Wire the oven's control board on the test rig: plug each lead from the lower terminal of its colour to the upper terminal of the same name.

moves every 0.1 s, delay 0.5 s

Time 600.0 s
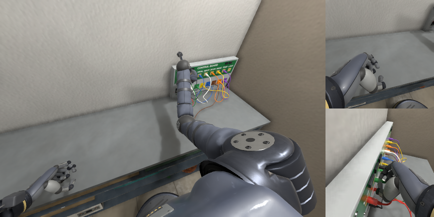C546 R546607425486586548596500528001t514535606i518557609m506545563r490543555l478542551e529607325 L412628277552582523540500409013t517473607i517433607m507456574r490460566l478461560e373560173 E466546

R496501505t505512494i503486491
R497501503t504509496i502489494
Rt501503499i500496498
R497501503t500499500i500501500
Rt499498500i499502500
Rt500496500i500503500
R500502501t500495500i500503499
Rt501496500i499507498m500499505r500498504l500499504
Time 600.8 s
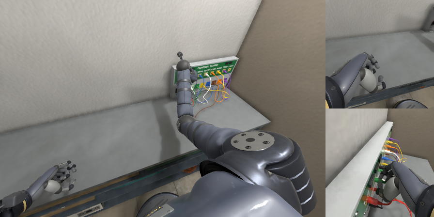C546 R546607425486586549596500528001t514534606i519557610m506545563r490543555l478542551e529607325 L412628277552582523540500409013t517473607i517433607m507456574r490460566l478461560e373560173 E466546

Rt502499500i499506498m500498507r500499503l500499503
Rt502500500i499503499m500498508r500498507l501498505
Rt502501500i500499499m500500506r500499504l501499502
R501498498t501498500i500501500m500501504
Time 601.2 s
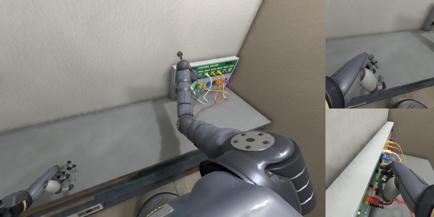C546 R546607425486586549596500528005t514532606i518560610m506545563r490543555l478542551e529607324 L412628277552582523540500409013t517473607i517433607m507456574r490460566l478461560e374560172 E466546

R503492490i500501500m500501503r500500502l500500502
R506485481r500500502
R507476474500497500500r500500502
R506470472500493500500r500500502l500500502
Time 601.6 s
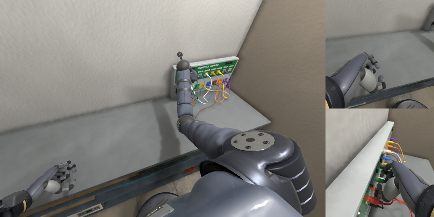C546 R546607425486586548596500529010t516529606i518567608m506543569r490541560l478540554e530607324 L412629277552582523540500409013t517473607i517433607m507456574r490460566l478461560e374560173 E466546

R500469480500488500500r500500502e507500501
R495473489500484501500
R489477494501481501500l501500501
R485480495501481501500
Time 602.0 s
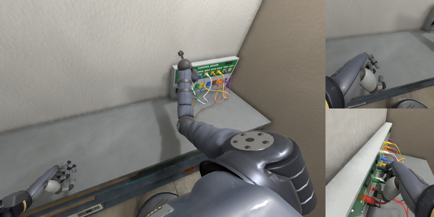C546 R547604421486586548596500529013t517528606i518567608m506544574r490540563l478540557e530608323 L412629277552582523540500409013t517473607i517433607m507456574r490460566l478461560e374560172 E466546

R482484493501481501500
R479488491501481501500
R478495488501481501500
R479502485501481501500
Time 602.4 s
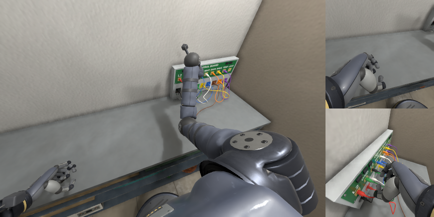C546 R547591412478586546590500544013t517527606i518567608m506544574r490540566l478540559e532608323 L412629277552582523540500409013t517473607i517433607m507456574r490460566l478461560e374560173 E466546

R481509482500481501500
R482512481500481501500
R484515480500481501500
R486518478500481501500e513518484
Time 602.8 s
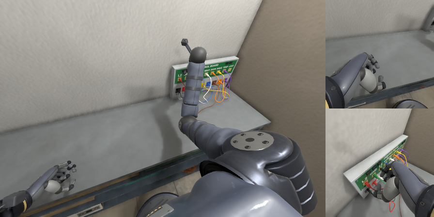C546 R541585409466585540576500565013t517527606i518567608m506544574r490540566l479539559e532607324 L412629277552582523540500409013t517473607i517433607m507456574r490460566l478461560e374560173 E466546

R488520477501481501500e521519482
R491521477500481501500e517518481
R492522476500481502500e514516480
R492524475500481502500e521517478
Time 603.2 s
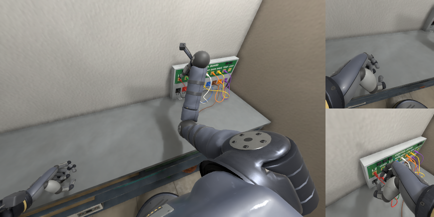C546 R531586402455584529555500583013t517527606i518567608m506544574r490540566l479539559e531611320 L412629277552582523540500409013t517473607i517433607m507456574r490460566l478461560e374560173 E466546

R494524474500481501500e521515478
R496524474500481501500
R496526473500482502500e513513476
R496528473499484501500e521513472
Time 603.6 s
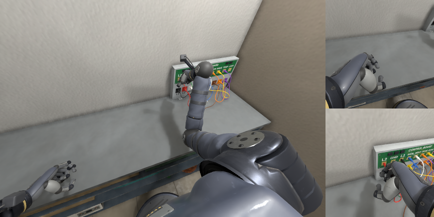C546 R524595391447584514526500596013t517527606i518567608m506544574r490540566l479539559e537619313 L412629277552582523540500409013t517473607i517433607m507456574r490460566l478461560e374560173 E466546

R497527475499490500500e523511470
R498523479500496500500e523509470
R499514488500499501500e515506481
R500504496
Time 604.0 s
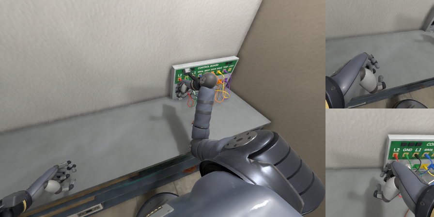C546 R521605380444583499498500600013t517527606i518567608m506544574r490540566l479539559e544625303 L412628277552582523540500409013t517473607i517433607m507456574r490460566l478461560e374560173 E466546

hold
hold
R500500500
hold
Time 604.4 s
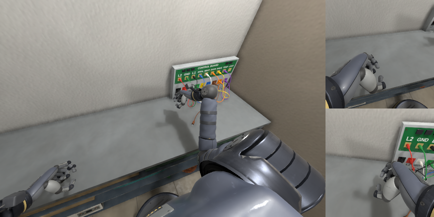C546 R520617369444582490483500598013t517527606i518567608m506544574r490540566l479539559e553630290 L412629277552582523540500409013t517473607i517433607m507456574r490460566l478461560e374560173 E466546

B500500502
B500500509
B500500519
B500500530
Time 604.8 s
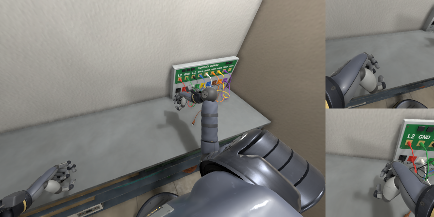C546 R520618367443582490482500598013t517527606i518567608m506544574r490540566l479539559e555631289 L412629277552582523540500409013t517473607i517433607m507456574r490460566l478461560e374560172 E466546

R498500500 L499500499 B500500539
B500500548
L499500499 B500500556
L500500499 B500500563
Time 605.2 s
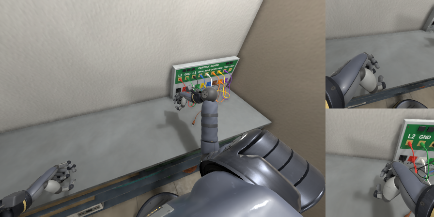C546 R520618367443582490482500598013t517527606i518567608m506544574r490540566l479539559e554631289 L412628277552582523540500409013t517473607i517433607m507456574r490460566l478461560e374560172 E466546

R499499499 B500500569
R499499499500499500500 L500500499 B500500573
B500500577
B500500580
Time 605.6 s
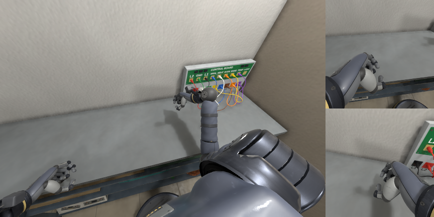C546 R520618368443582490482500598013t517527606i518567608m506544574r490540566l479539559e554631289 L412628277552582523540500409013t517473607i517433607m507456574r490460566l478461560e374560172 E466546

B500500582
B500500582
B500500580
B500500578
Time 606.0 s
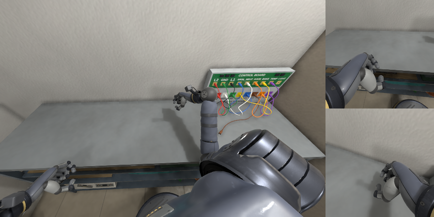C546 R519618367443582490482500598013t517527606i518567608m506544574r490540566l479539559e552631290 L412629277552582523540500409013t517473607i517433607m507456574r490460566l478461560e375560168 E466546

B500500574
B500500569
B500500562
B500500555
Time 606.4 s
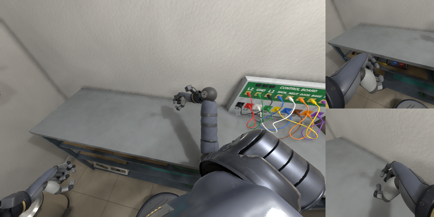C546 R519618367443582489482500598013t517527606i518567608m506544574r490540566l479539559e555631289 L412629277553582523540500409013t517473607i517433607m507456574r490460566l478461560e374560172 E466546

R501500500 B500500548
B500500539
B500500529
R501500500 L501500501 B500500519
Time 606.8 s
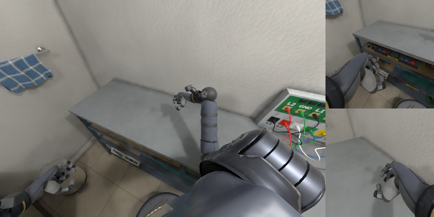C546 R519618367443582489482500598013t517527606i518567608m506544574r490540566l479539559e555631289 L412629277553582523540500409013t517473607i517433607m507456574r490460566l478461560e374560172 E466546

R502500500500501500500 B500500510
B497500503
L501499501 B489500499
L501499500 B478500499
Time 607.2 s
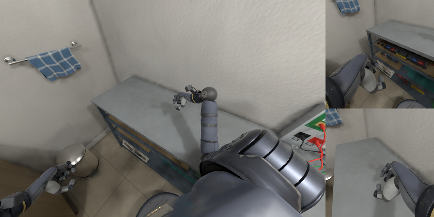C546 R519618367443582489482500598013t517527606i518567608m506544574r490540566l479539559e555631289 L412629277553582523540500409013t517473607i517433607m507456574r490460566l478461560e374560172 E466546

B468500499
B459500500
R502499498 B450500500
B443500500
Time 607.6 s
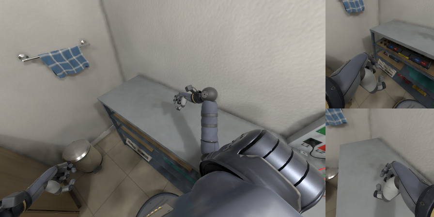C546 R520618367444582490482500598013t517527606i518567608m506544574r490540566l479539559e555631288 L412629277552582523540500409013t517473607i517433607m507456574r490460566l478461560e374560172 E466546

B438500500
B435500501
B432500501
B431500501
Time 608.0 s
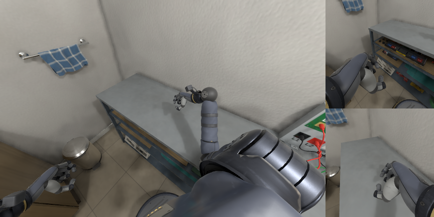C546 R520618367443582489482501598013t517527606i518567608m506544574r490540566l479539559e555631288 L412629277553582523540500409013t517473607i517433607m507456574r490460566l478461560e374560172 E466546

B432500500
B435500500
B439500500
B444500501
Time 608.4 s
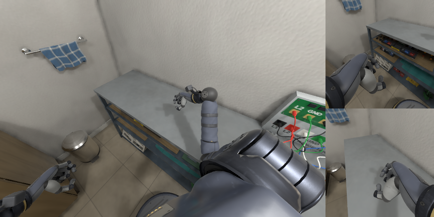C546 R520618367443582489482500598013t517527606i518567608m506544574r490540566l479539559e555631289 L412629277553582523540500409013t517473607i517433607m507456574r490460566l478461560e374560172 E466546

B451500501
B460500500
B469500500
B479500500
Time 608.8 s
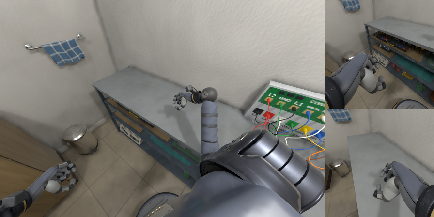C546 R520618368443582490482500598013t517527606i518567608m506544574r490540566l479539559e554631289 L412628277552582523540500409013t517473607i517433607m507456574r490460566l478461560e373560173 E466546

B489500500
B497500497
B500500488
B501500475
